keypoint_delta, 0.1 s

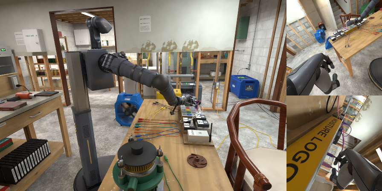R 397 435 1121, 95 26 -20, 21 -4 98, 3, tips 16 34 106, 18 60 108, 7 45 63, -10 43 56, -22 41 51. L -161 260 1737, -9 96 -26, -95 0 31, 8, tips 17 -31 106, 18 -63 108, 6 -43 74, -10 -41 66, -22 -39 59. Base. Camera 532, -1 30 96, 100 3 0

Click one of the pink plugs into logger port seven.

R472453511491518493495517501t500497501i499503500m500498506r500498504l500499504 L499500500496500502505500499t500500500i500500500m500500500r500500500l501500499 B500500500
